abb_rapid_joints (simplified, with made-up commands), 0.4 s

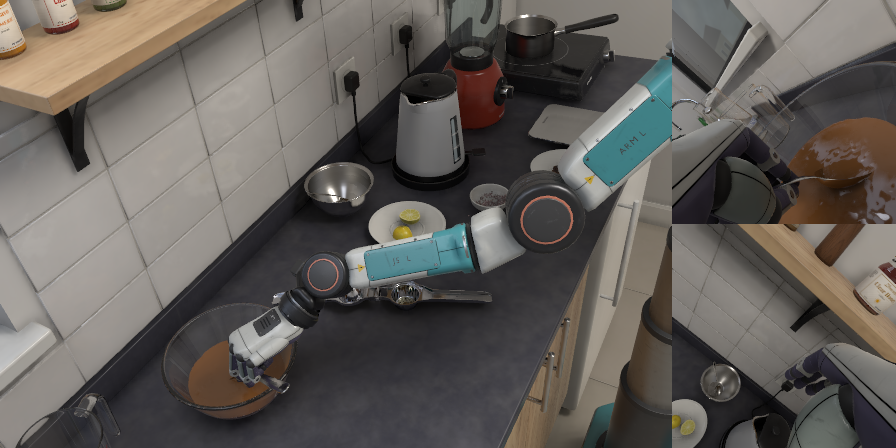R joints 95 10 -66 107 63 -113 84, 445 79 528, 0 0 -100, 100 0 0, 93, tips 15 -10 122, 21 103 119, 4 105 123, -13 105 119, -28 102 98. L joints 31 31 6 39 -21 -36 55, 556 650 66, 13 27 -95, -54 -79 -29, 0, tips 18 -50 120, 23 -58 122, 7 -47 121, -7 -29 64, -17 -31 56. Torso joints 654. Camera 7 1101 894, 47 -63 -62, -85 -52 -11
T_ROB_R: MoveAbsJ [95.3,10.0,-66.1,106.5,62.5,-113.5,84.0], v10, fine, tool0;
T_ROB_R: g_MoveTo 93.1;
T_ROB_R: Set_thumb [14.8,-9.7,122.0];
T_ROB_R: Set_index [21.3,103.4,119.1];
T_ROB_R: Set_middle [3.9,105.1,122.9];
T_ROB_R: Set_ring [-12.6,105.4,119.5];
T_ROB_R: Set_little [-28.3,101.5,98.4];
T_ROB_L: MoveAbsJ [30.9,30.7,5.8,39.5,-21.3,-35.9,54.7], v10, fine, tool0;
T_ROB_L: g_MoveTo 0.0;
T_ROB_L: Set_thumb [18.0,-49.7,119.6];
T_ROB_L: Set_index [23.5,-57.6,121.9];
T_ROB_L: Set_middle [7.1,-47.4,120.7];
T_ROB_L: Set_ring [-7.5,-29.0,63.9];
T_ROB_L: Set_little [-16.8,-31.1,56.4];
Set_torso [654.3];

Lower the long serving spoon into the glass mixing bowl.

T_ROB_L: MoveAbsJ [30.9,30.7,5.8,39.6,-21.2,-35.9,54.7], v10, fine, tool0;
T_ROB_L: Set_thumb [17.9,-66.0,110.7];
T_ROB_L: Set_index [22.2,-48.1,119.0];
T_ROB_L: Set_middle [5.3,-40.8,116.5];
T_ROB_L: Set_ring [-7.7,-29.2,62.5];
T_ROB_L: Set_little [-16.2,-31.2,57.2];
